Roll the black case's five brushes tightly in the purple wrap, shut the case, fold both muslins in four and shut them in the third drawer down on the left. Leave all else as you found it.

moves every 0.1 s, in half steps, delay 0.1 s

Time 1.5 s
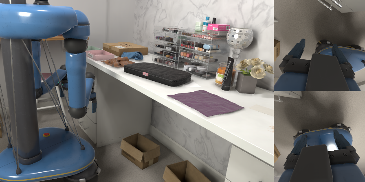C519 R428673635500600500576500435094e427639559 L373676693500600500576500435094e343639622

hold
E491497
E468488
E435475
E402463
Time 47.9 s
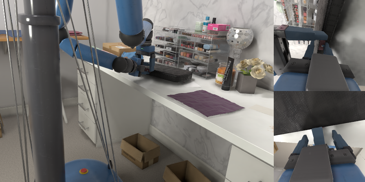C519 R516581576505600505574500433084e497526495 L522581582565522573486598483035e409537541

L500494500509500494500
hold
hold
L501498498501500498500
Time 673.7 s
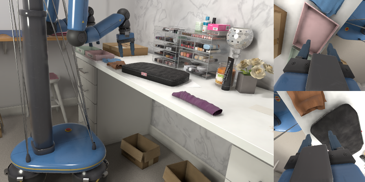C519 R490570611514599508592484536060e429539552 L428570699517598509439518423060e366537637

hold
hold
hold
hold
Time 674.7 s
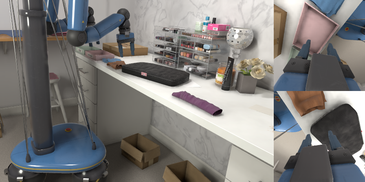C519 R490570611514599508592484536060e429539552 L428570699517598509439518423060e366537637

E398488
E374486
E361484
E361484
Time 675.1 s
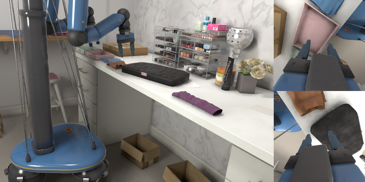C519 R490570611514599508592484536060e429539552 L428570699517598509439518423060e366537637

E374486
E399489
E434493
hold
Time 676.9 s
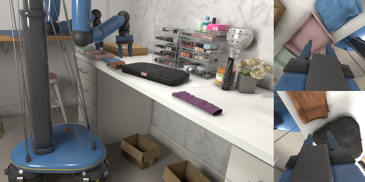C519 R487574621509599505590490542050e435539558 L439575692511599508471511405050e368538644

R491512530498494503500 L534514479492466502500
R491512530497494505500 L537512478493466500500
R491510530497494505500 L535512477493466503500
R492512528498494503500 L534514479493468503500
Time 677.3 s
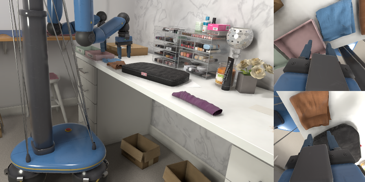C519 R485577627506600503588493546050e438539562 L447578687507600506497506400050e373539649

R490514527498496503500 L529514480494470501500
R488516526 L522514483496470502500
R488518526501498503500 L520516487496472502500
R490518524500496504500 L520516487496472502500
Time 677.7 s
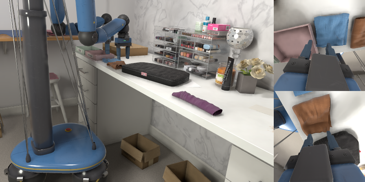C519 R483580633504600501587496549050e441539566 L454581683504600503521502402050e379539652

R490518524 L520516487496472502500
R490516524499498502500 L520516487498472503500
R490516524498498503500 L518516486498472503500
R491518522498498503500 L517516487496474502500
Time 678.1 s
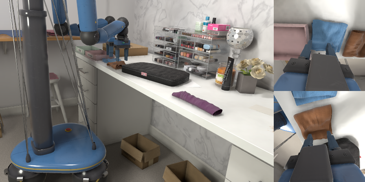C519 R481584639502600500586498551050e442539569 L458585680501600502542501409050e383539653

R493518515 L511516493497484501500
R497516505 L504514498
R498516499 L501514498
R499516497 L498516499
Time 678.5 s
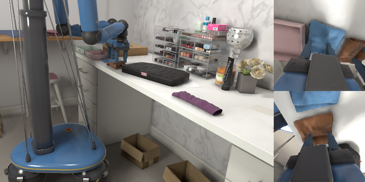C519 R479588642500600499586500552050e443539572 L461589678500600500553500415050e385539654

R500516500 L498514499
R500516500 L500512500
R500510500 L500508500
hold
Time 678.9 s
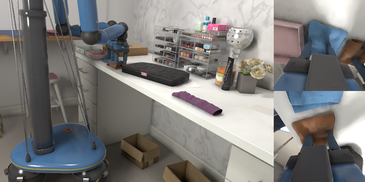C519 R479592642500600499586500552050e443539571 L461592678500600500553500415050e385539654

L500500500
hold
L500500500
R500502500
L500502500
R500504500
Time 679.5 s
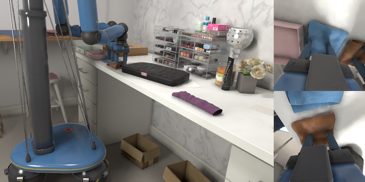C519 R479593642500600500586500552050e443539571 L461593678500600500553500415050e385539654

L500502500
L500502500
R500502500 L500502500
hold
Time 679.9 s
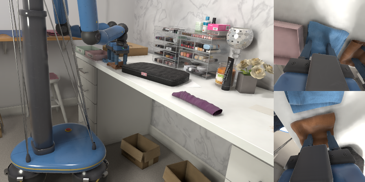C519 R479593642500600500586500552050e443539571 L461593678500600500553500415050e385539654

R500502500 L500502500
R500502500
R500504500 L500502500
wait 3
R498502499
R495502497 L505504503
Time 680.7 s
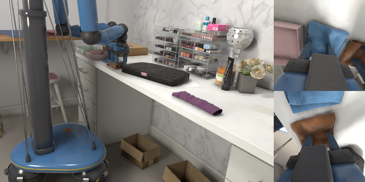C519 R479594642500600500586500552050e443539571 L461593678500600500553500415050e385539654

R492504495 L513504506
R490504494 L516502508
R488504493 L518504509
R488504493 L518504509
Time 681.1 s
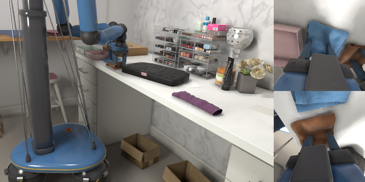C519 R478594641501600500586500552050e442539570 L463593679500600500553500415050e387539655

R488504493 L518504509
R488506493 L516504508
R488506493 L517506506
R489506491499498502497 L519506507498502499500
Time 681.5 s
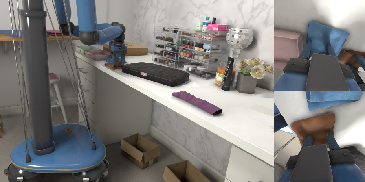C519 R475594640501600500586499552050e441539568 L466593681500600500553500415050e391539656

R489506491499498502496 L518506509
R488506493499500502509 L518506509500504500500
R488506493 L518506509500508500500
R488506493 L518506509498510499500
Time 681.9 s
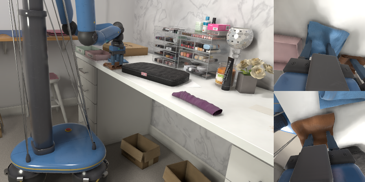C519 R473594638501600500585499552047e440539566 L470593683500600500551501414050e395538657

R488506493 L520506510498510499500
R489506491 L521506508498510499500
R489506491 L518506509500510500500
R488506493 L518506509500510500500
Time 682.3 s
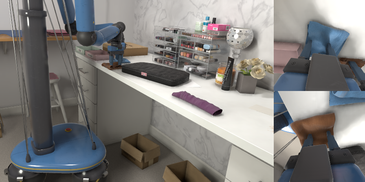C519 R471594637501600500585499552050e439539564 L474593684500600500545500411050e399537659

R488506493 L518506509497508501500
R488506493 L518506509497508501500
R488506493 L520506510498510499500
R489506491 L520506510498510499500
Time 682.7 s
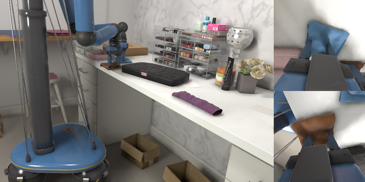C519 R469594636501600500585499552050e438539562 L478593686499600500539500408050e403536660

R489506491 L516506508500508500500
L511506505500506500500
R497506498
hold
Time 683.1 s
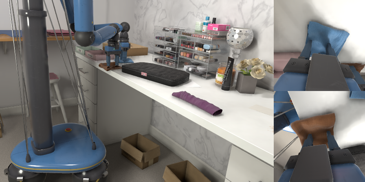C519 R467594634501600500585499552050e437539560 L481593688499600500533501406050e406535661

hold
R501486498500500500500
R500470496
R500462496501500498500
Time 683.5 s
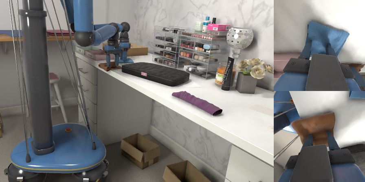C519 R467591634501600501585499552049e437539560 L481593688499600500533501406050e406535661

R504462493
R513466482503500495500
R522472469505500492500
R524474461505500492500
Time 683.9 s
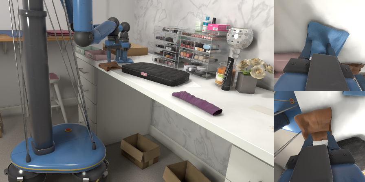C519 R469584631504600503585495552049e436539558 L481593688499600500533501406050e406535661

R526474459505500492500
R526474462505500492500
R526474462505500492500
R526474462505500489500
